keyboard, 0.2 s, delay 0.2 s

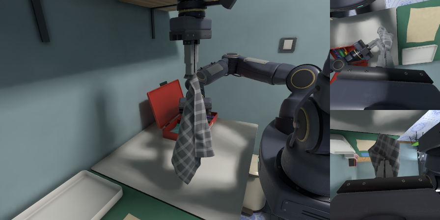R 84 272 524, -14 50 -85, 99 0 -17, 2. L 66 74 479, 0 100 0, -69 1 -73, 3. Base. Camera 451, -1 36 93, 100 4 0

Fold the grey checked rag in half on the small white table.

R> r2 x2 L> z3
